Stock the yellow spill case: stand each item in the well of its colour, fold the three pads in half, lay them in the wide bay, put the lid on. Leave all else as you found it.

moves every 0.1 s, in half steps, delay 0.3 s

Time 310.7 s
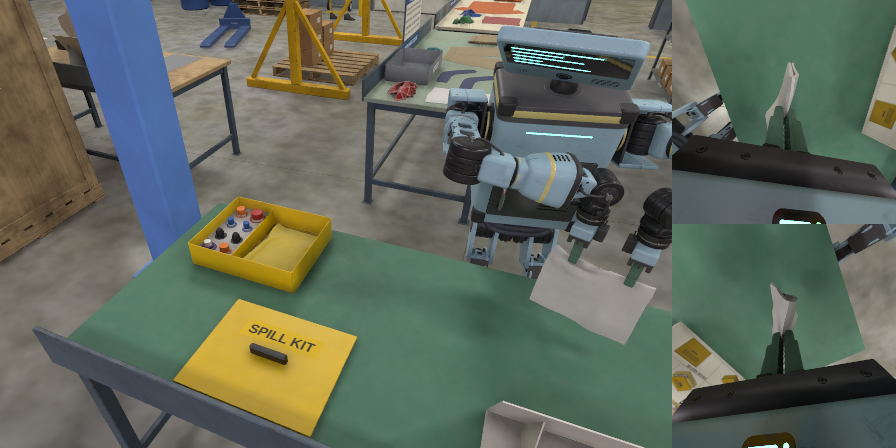C536 R651685467500600499567501574004e575623485 L675685444500600500433500425004e748623464

R513472517500518500500 L496472507500518500500
R513474517500516500500 L498474508500516500500
R511478513500514500500 L497480505500514500500
R509482512502512501500 L498482503500512500500
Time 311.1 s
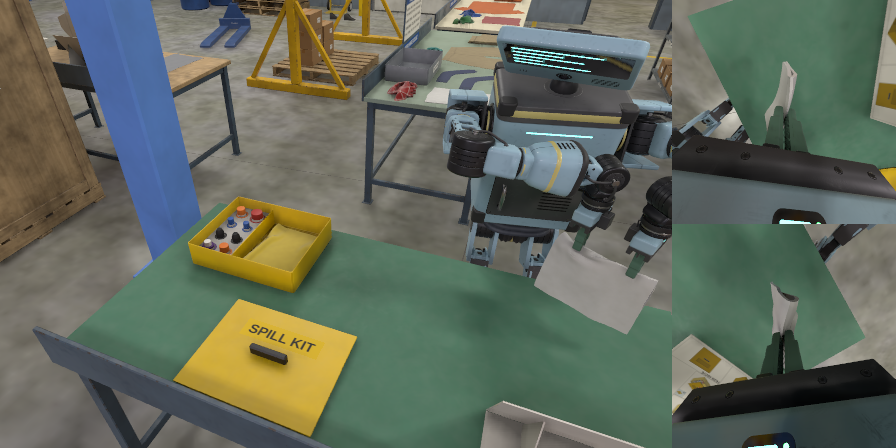C536 R653678471500600500577500564004e577618486 L674679445500600500423500436005e748620465

R506486509503510499500 L499486502500510500500
R504490505501506498500 L499490502500506500500
R502494504500504500500
hold
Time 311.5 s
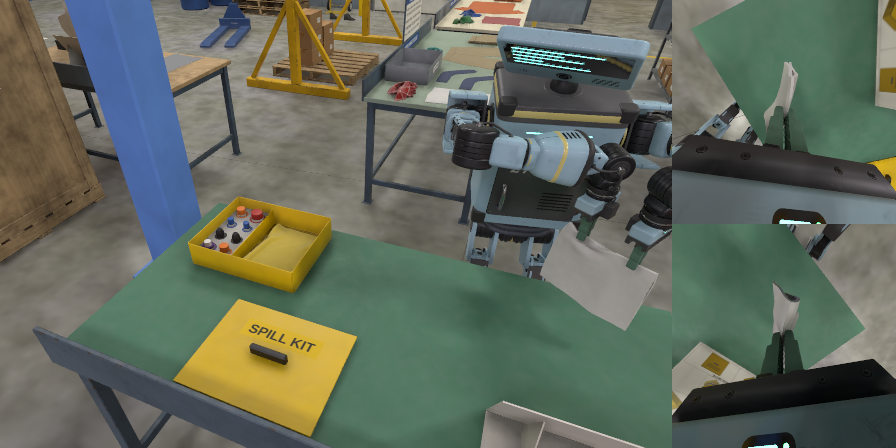C536 R656673474500600500583500555004e579614486 L674674446500600500417500445005e748618465

R500500500
hold
hold
hold
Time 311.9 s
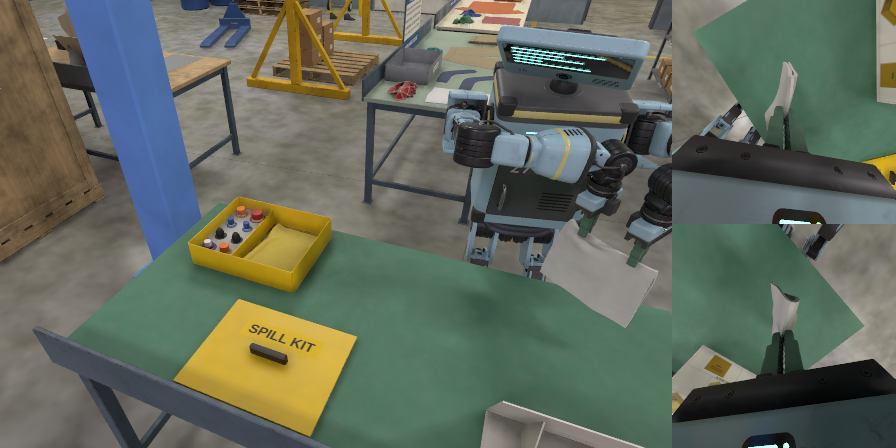C536 R656672475500600500585500553004e580614486 L673673446500600500415500447005e748618465

hold
L500500500500502500500 B500498498
B501496496
B502493493
B503491490
B504488488
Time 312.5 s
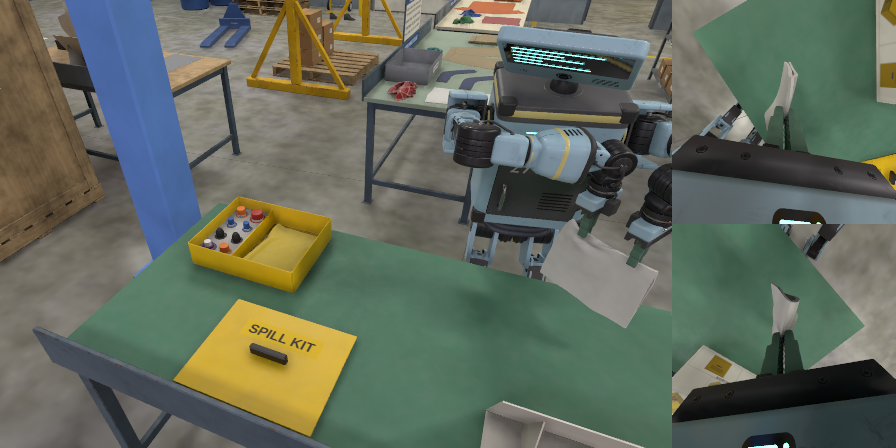C536 R656672475500600500585500553004e579614486 L673673446500600500415500447005e747618465

B504485485
B504483483
B505481480
B506478478
